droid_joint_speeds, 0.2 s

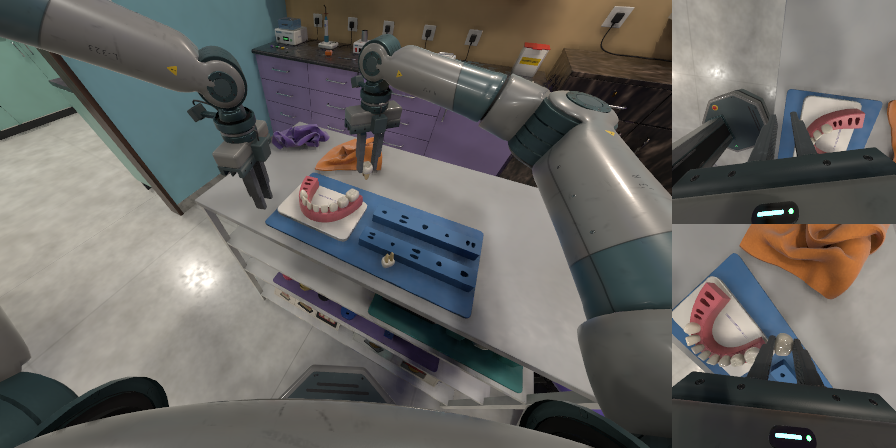R joints 92 17 -83 79 -89 98 41, 681 -61 113, -1 0 -100, 35 -94 0, 32. L joints 132 34 -134 119 -65 61 145, 519 197 127, 0 -1 -100, 98 -17 1, 25. Torso joints 651. Base. Camera 133 4 511, 63 3 -77, 5 -100 0

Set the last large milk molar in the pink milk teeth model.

[0.06, -0.60, 0.00, -0.44, -0.01, -0.03, 1.17, 0.82, 0.00, 0.00, 0.00, 0.00, 0.00, 0.00, 0.00, 0.80, 0.000, 0.000, 0.000, 0.00]
